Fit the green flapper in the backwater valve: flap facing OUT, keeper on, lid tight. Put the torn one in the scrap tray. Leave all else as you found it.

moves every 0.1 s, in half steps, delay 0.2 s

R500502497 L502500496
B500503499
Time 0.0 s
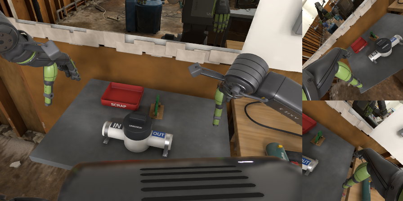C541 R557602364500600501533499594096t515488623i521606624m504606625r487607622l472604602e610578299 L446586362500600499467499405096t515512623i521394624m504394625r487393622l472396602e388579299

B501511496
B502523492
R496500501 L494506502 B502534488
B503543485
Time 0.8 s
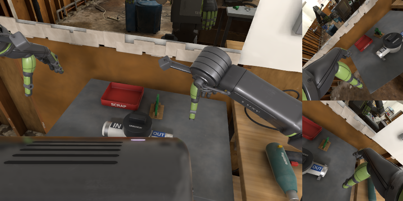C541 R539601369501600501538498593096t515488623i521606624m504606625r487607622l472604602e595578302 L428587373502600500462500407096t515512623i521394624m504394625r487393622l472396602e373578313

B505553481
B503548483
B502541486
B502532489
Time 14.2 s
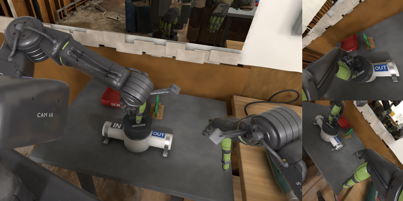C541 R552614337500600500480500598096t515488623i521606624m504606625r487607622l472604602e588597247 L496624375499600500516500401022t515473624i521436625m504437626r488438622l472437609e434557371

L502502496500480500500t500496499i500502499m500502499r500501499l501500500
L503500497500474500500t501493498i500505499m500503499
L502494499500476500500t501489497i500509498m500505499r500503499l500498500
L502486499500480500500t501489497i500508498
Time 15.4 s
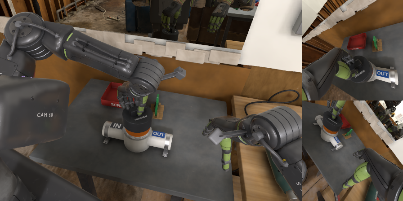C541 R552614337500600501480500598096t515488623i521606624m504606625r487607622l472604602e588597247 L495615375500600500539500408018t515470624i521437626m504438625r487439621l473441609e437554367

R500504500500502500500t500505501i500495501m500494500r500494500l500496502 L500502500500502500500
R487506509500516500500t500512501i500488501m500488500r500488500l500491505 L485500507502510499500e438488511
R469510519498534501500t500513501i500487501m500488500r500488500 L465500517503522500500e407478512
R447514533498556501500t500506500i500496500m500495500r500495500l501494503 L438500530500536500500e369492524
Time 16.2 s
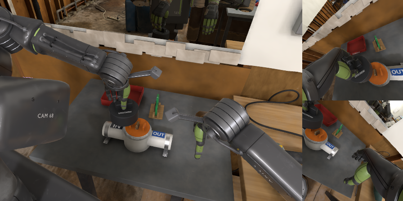C541 R539617347500600499526501597080t515500624i521595626m504595625r488593622l473594607e589594264 L481615383500600500510500401017t515470624i521437625m504438625r487439621l473441609e418552371

R414520559500594500500t500508500i500496500m500497500e364380688 L405504546503560500500e299594479
R412520561502598499500t500499500i500498500m500499500e330370661 L405518546503558500500e311606460
R409520560502598499500m500499500e304386637 L411538543501554502500
R414520559502596499500e299434617 L434566531500540500500
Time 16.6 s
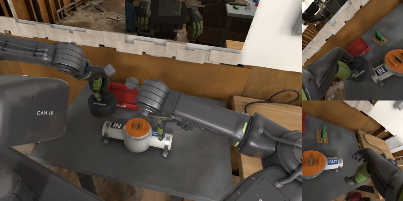C541 R520621360500600499581501559069t515507624i521591626m504592625r488592622l472593608e574579299 L461616394500600500468500405017t515470624i520437625m504438625r487439621l473441609e384564373

R421518558502590499500e313492602 L465586517500522500500
R436518545503572500500 L490582506501510502500
R456514528501550502500 L501560502
R476506513501528502500 L505532496
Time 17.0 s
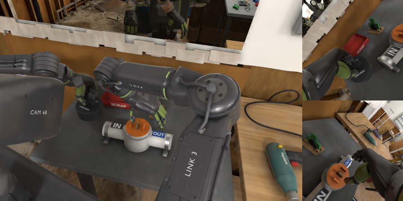C541 R502624374501600500600499494073t515503624i521591626m504591625r488592622l472593608e541565321 L448632400500600500445500416017t515470624i520437625m504438625r487439621l473441609e363580367

L503512495
R500502497
hold
R503504497500500500500t500501500m500499500r500499500l500499500
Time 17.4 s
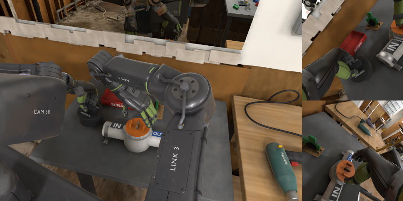C541 R497625377500600500597500476074t515502624i521591626m504591625r488592622l472593608e530568327 L448638400500600501445501417017t515470624i520437625m504438625r487439621l473441609e362584367

R502508496t500505500i500496500m500495500r500495500l501496501 L504504499
R501514492 L503510497
R501520492t500505500i500496500m500495500r500495500l500492501 L503516497
R502526493t500504500i500496500m500495500r500495500l500493501e462528520 L503520497
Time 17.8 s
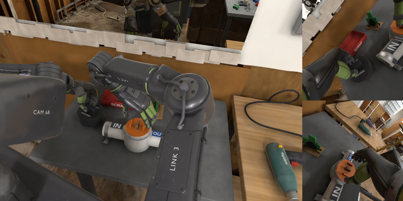C541 R497626377500600500597500476069t515505624i521589626m504589625r488589622l472591608e530568328 L448638400500600501445501417017t515470624i520437625m504438625r487439621l473441609e362584367

R502526496t500504500i500496500m500495500r500495500l500494500e460532521 L503520497
R503520497t500504500i500496500m500495500r500495500l500495500e462530520 L503516497
R503514497t500504500i500496500m500495500r500495500l500496500e462524517 L505510496
R503508495t500504500i500495500m500495500r500495500l500495500
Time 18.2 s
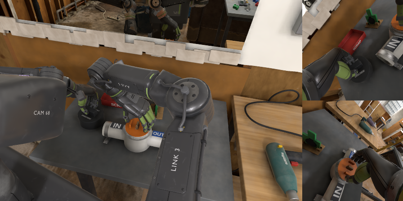C541 R496631376500600500597500476058t515510624i521584626m504583625r488583622l473582609e530572329 L448642400500600501445501417017t515470624i520437625m504438625r487439621l473441609e362585368

Rt500504500i500495500m500495500r500495500l500495500 L503502497
Rt500499500i500495500m500501500r500495500l500495500 L503502497
Rt500501500i500499500m500499500r500495500l500498500 Lt499488497
Rt500507499i500498499m500498499
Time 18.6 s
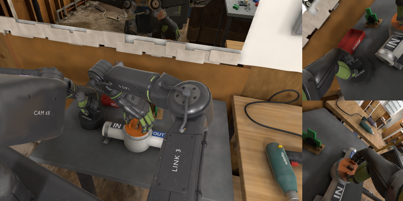C541 R496632376500600500597500476051t515512625i521579626m504578626r488577622l473576609e531574329 L448643400500600501445501417017t515470624i520437625m504438625r487439621l473441609e362586368

Rt500513499i500496499m500496499
Rt501515498i500494499m500496499
hold
R502486496i500492499m500494499r500499500l500499500 Lt500494498i500504499m500502499r500501500
R503464497e450476504 L503504497t500501500i500499500m500499500r500499500
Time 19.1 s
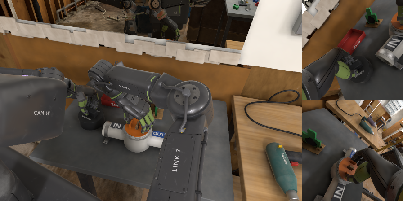C541 R496632376500600500597500476050t515514624i521579625m504579625r488573622l473575609e531574329 L448643400500600501445501417017t514470624i520437625m504438625r487439621l473441609e363586368

R512436489500490500500e461452492 Lt500502500i500497500m500497500r500498500l500497500
R527416479500474500500e483440478 L502500496t500504500i500495500m500495500r500495500l500495500
R549430465500454500500e518438460 L503486495
R570466452500434500500e544428438 L505468496i500498500m500496500r500495500l500494500
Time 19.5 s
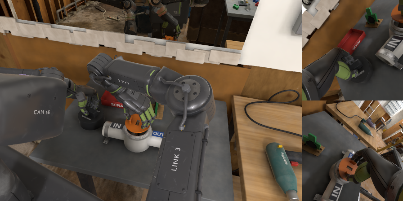C541 R497625376500600500598500479049t516514624i521579625m504579625r488572622l472574609e531568327 L448643400500600501445501417021t515472624i520436625m504437625r487438621l473441609e363586368

R583492441498420501500e566440421 L509450495500504500500m500498500l500492500
R591498434498410501500e593472411 L516428491500508500500
R594500434498406501500e614516406 L534422481500522500500
R594498437498406501500e615544397 L563446466498544501500t501500500
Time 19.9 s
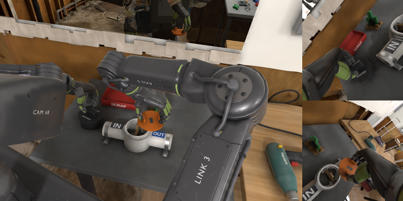C541 R510615367500600500597500524049t516514624i521579625m504579625r488572622l472574609e548554310 L448637400500600501444501417028t514475624i520432625m504432625r487432621l473433609e362584367

R591500440498410501500e600558386 L585478455498560501500
R586500441498414501500e578562382 L591496452500564500500
R580500443498418501500e555564386 L587504453500562500500
R577498446500422500500e532560400 L587506453500562500500
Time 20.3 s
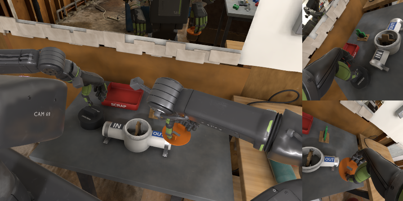C541 R529615353500600500559500581049t516514624i521579625m504579625r488572622l472574609e577564280 L460625393500600500422500437028t515475624i520432625m504431625r487432622l473429609e369577370

R574498448500426500500e518554420 L588508452500564500500
R565498456500434500500e508536445 L588506452502564499500
R550500469500450500500 L588508452502564499500
R531502481500468500500 L577508457499556498500
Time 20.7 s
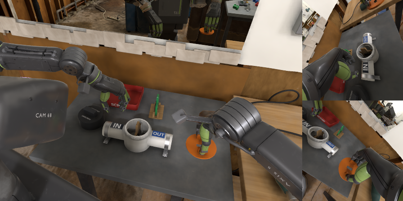C541 R545614342500600500506500600049t516514624i521579625m504579625r488572622l472574609e587582250 L478626383499600500402499479028t515475624i520432625m504431625r487432622l473429609e383575377

R513502491 L557506468499542498500
L534504481500524500500
L512502489500510500500
R502500496
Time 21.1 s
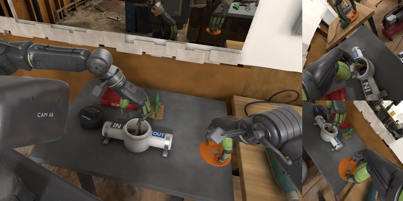C541 R552614338500600500480500598049t516514624i521579625m504579625r488572622l472574609e587587243 L494627375500600500402500519028t515475624i520432625m504431625r487432622l473429609e400577383

L500500497
hold
hold
Rt499513499
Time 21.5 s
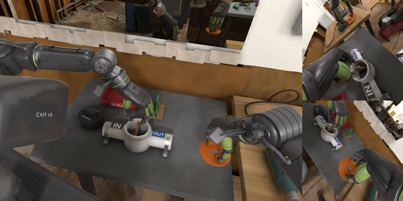C541 R552614337500600500480500598049t516514624i521579625m504579625r488572622l472574609e587587243 L496627374500600500403500524028t515475624i520432625m504431625r487432622l473429609e402578383

R506504495
R506504495
hold
hold
L503512500t500496500i501504500m500505500r500505500l500505500
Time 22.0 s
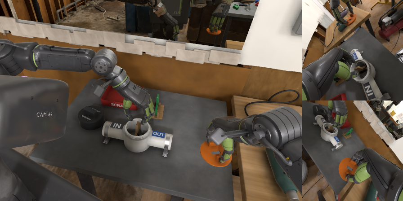C541 R552614337500600500480500598049t515514624i521578625m504579625r488572622l472574609e587588242 L496627374500600500403500524028t515475624i520432625m504431625r487432622l473429609e402578383

L503522500e466512498
L503528500502498499500t500496500i500504500m500505500r500505500l500505500
Rt501513498 L503528497t500496500i500504500m500505500r500505500l500505500
L502528499i500504500m500505500r500505500l500505500
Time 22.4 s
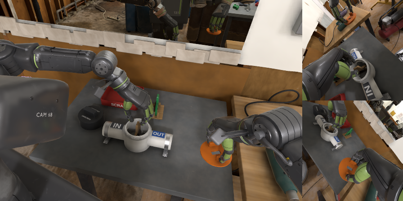C541 R552614337500600500480500598049t515514624i521578625m504579625r488572622l472574609e587588242 L496629374500600500403500524022t515472624i521435625m504435625r487435622l472433609e402578383

L502522499t500497500i500504500m500505500r500505500l500505500
L503514497t500496500i500505500m500505500r500505500l500505500
L503508497i500505500m500505500r500505500l500505500
Lt500496500i500505500m500506500r500505500l500505500
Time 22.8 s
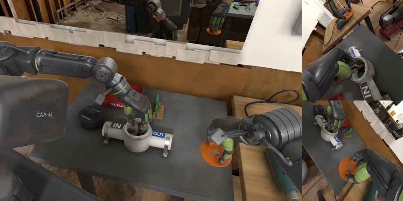C541 R552614337500600500480500598049t515514624i521578625m504579625r488572622l472574609e587587242 L496635374500600500403500523013t515468624i521440625m504441625r487441622l472439609e402580384

Lt500496500i500505500m500503500r500505500l500505500
Lt500501500i500505500m500500499
L500502497t500496499i500502499m500503498r500504500l500504500
Lt500491497i499504498m500504498
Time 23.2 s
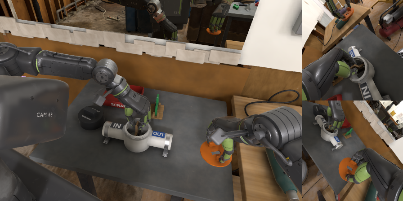C541 R552614337500600500480500598049t515514624i521578625m504579625r488572622l472574609e587587242 L496635374500600500403500523006t515465625i521445626m504445626r487447622l472445609e402580384

Rt502513499 Lt501486496i499506497m500505498
L500498497
L502480496i500507497m501506498r500501500l501501500
L503456497
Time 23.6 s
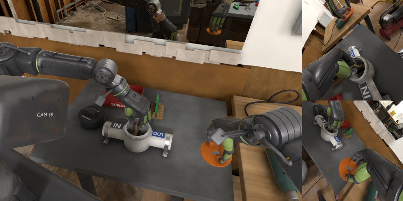C541 R552614337500600500480500598049t515514624i521578625m504579625r488572622l472574609e587587242 L496635374500600500403500523004t515464624i521445626m504445626r487451622l472449609e402580384

L503426497
L500406500e467472486
L495404518499498496500e457476484
L487418543498492491500
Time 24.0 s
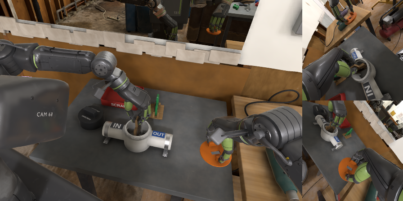C541 R552614337500600500480500598049t516514625i521578625m504578625r488572622l472574609e587587242 L496626374500600500403500523004t516464624i521445625m504445626r487452622l473450609e402577383

L476458576497486484500
L468492600496484477500
L461514611496482474500
L463514609498480473500
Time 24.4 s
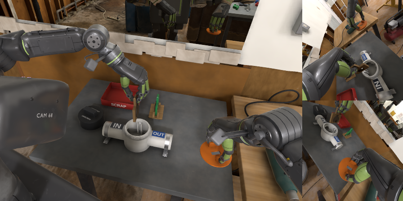C541 R552614337500600500480500598049t516514625i521578625m504578625r488572622l472574609e587587242 L493610384507600499402507517003t516464624i521445625m504445626r487452622l473450609e397574381

L466514607500480473500e438554490
L467518605502480475500e448550489
L467530603502482475500e459556493
Rt499513498 L468544597502482477500
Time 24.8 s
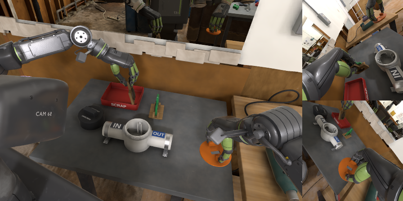C541 R552614337500600500480500598049t516514625i521578625m504578625r488572622l472574609e587588242 L487612405525597498403525505003t516464624i521445625m504445626r487452622l473450609e386585381

L471558586501484480500
L475566569503486482500
L484556549502490487500
L492538528502494493500
